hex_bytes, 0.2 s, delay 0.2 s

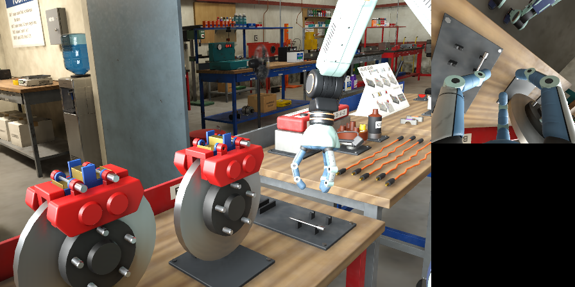R 235 351 865, -12 95 -28, -65 -29 -70, 51, tips 0 -33 147, 29 17 146, -29 17 146. Base. Camera 1226, -1 26 97, 100 5 0

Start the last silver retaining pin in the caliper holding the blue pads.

7CF73E94E7B280281FA40800800800800800800800800800800800800
